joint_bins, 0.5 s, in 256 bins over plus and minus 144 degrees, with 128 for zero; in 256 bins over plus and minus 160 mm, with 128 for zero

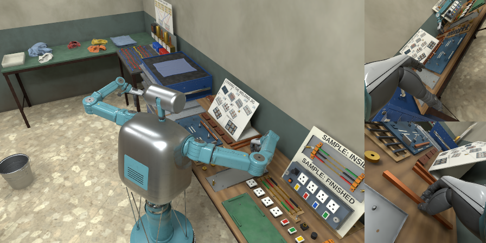R joints 80 70 -73 84 113 -61 -56, 536 -383 15, 0 0 -100, 50 86 0, 5, tips 16 36 124, 22 56 125, 5 57 126. L joints 85 109 -66 105 143 -68 -64, 386 439 180, 15 -21 -97, -56 79 -26, 96, tips 15 12 123, 21 -106 124, 4 -106 125. Torso joints 203. Base. Camera -764 -845 1198, 64 51 -57, 61 -79 -4

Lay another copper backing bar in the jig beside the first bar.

137 130 126 142 118 128 155 0 128 128 128 128 128 128 128 128 128 128 128 128 128 128 128 128 255 128 128 128 128 128 128 128 128 128 129 128 128 128
